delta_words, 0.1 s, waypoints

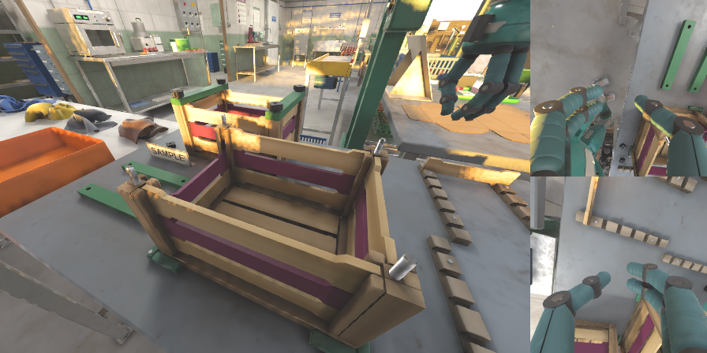R 361 105 339, -2 99 -11, -5 -11 -99, 19, tips 0 -19 145, 12 18 146, -12 18 146. L -344 41 75, 0 100 0, 28 0 96, 39, tips 0 29 145, 12 -27 146, -12 -28 147. Base. Head -5 38. Camera 293, 0 62 79, 100 0 0

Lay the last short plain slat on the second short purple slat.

R right 75 down 7 away 15 cw 11 close 1t500500500i500499500m500500500 L right 0 tipaway 0 close 1t500500500i500500500m500500500 B500500500 E505499
